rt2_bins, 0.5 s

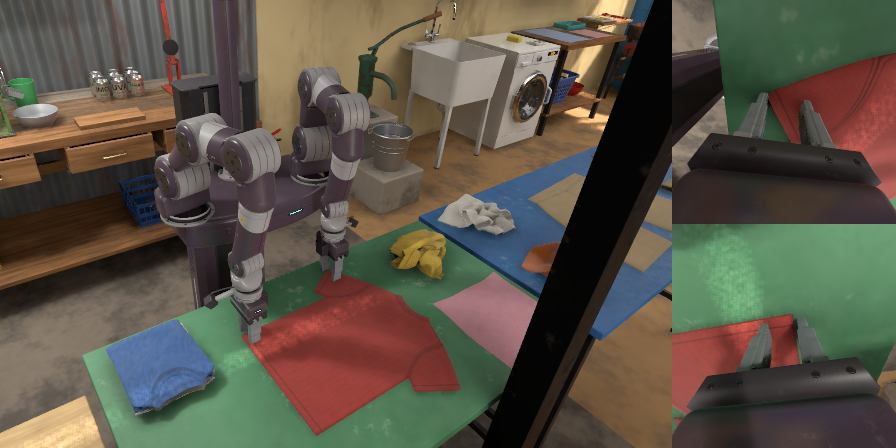R 285 -151 819, 0 0 -100, -100 1 0, 38. L 204 161 820, 1 0 -100, 100 -1 1, 45. Base. Camera 1064 -542 1709, -65 53 -55, 61 79 6

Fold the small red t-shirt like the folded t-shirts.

0 129 128 124 128 128 128 152 128 128 125 128 128 128 134 128 128 128
